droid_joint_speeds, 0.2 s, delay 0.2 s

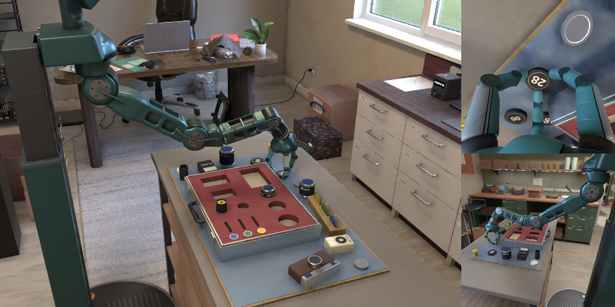R joints 6 49 55 17 -67 154, 685 -34 25, 0 0 -100, -95 -31 0, 42, tips 0 -29 153, 26 15 152, -25 14 152. Torso joints 593. Base. Camera 15 -1437 885, 28 85 -45, 95 -32 -1

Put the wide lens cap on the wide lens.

[0.01, 0.01, 0.27, -0.02, -0.27, 0.07, 0.82, 0.000, 0.000, 0.000, 0.002, 0.005, 0.003, 0.000, 0.000, 0.000, 0.000, 0.000, 0.000, 0.00]
